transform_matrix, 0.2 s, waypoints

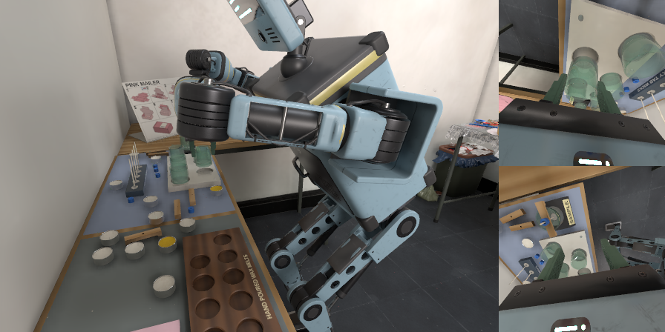R 345 -389 163, 0 0 -100, -100 0 0, 70. L 379 -192 89, -1 -41 -91, 100 -1 -1, 55. Base. Camera 467 688 408, -25 -88 -40, -96 28 -2
right matrix: 0.001 -1.000 -0.004 0.345 -1.000 -0.001 -0.001 -0.389 0.001 0.004 -1.000 0.163; gripper: 0.070
left matrix: 0.006 1.000 -0.009 0.379 0.913 -0.009 -0.408 -0.192 -0.408 -0.006 -0.913 0.089; gripper: 0.055
base: 0.000 0.000 0.000

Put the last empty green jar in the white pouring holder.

left matrix: 0.006 1.000 -0.009 0.380 0.913 -0.009 -0.409 -0.191 -0.409 -0.006 -0.913 0.086; gripper: 0.044
